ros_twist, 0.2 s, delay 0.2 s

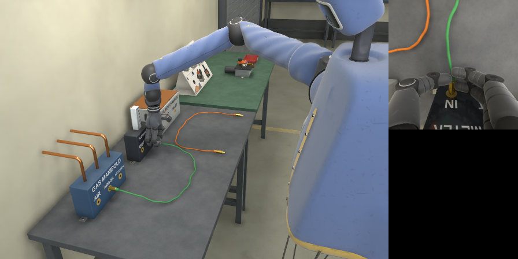R 816 -450 48, 1 0 -100, 1 100 0, 0, tips 0 -14 159, 15 5 161, -15 13 161. Base. Camera 181 858 900, 28 -83 -48, -95 -30 -3

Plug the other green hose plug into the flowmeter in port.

twist: {linear: {x: 0.025, y: 0.002, z: -0.003}, angular: {x: 0.00, y: 0.00, z: 0.00}}
gripper: {position: 0.000}
thumb: {thumb_x: 0.000, thumb_y: 0.000, thumb_z: 0.000}
index: {index_x: 0.000, index_y: 0.000, index_z: 0.000}
middle: {middle_x: 0.000, middle_y: 0.000, middle_z: 0.000}
cmd_vel: {linear: {x: 0.000, y: 0.000}, angular: {z: 0.00}}
